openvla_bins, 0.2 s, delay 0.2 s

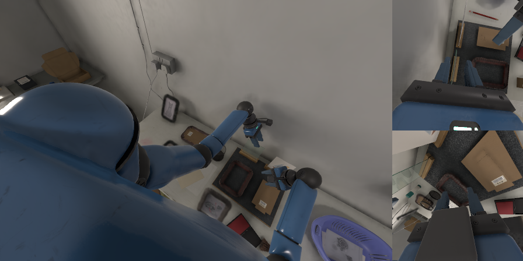R 357 239 753, -24 29 93, 23 94 -24, 46. L 338 63 814, 48 74 47, -61 67 -43, 36. Base. Camera 1746, 0 -58 -81

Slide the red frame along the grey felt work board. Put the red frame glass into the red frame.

108 138 144 114 120 77 125 128 128 128 127 128 129 97 128 128 128
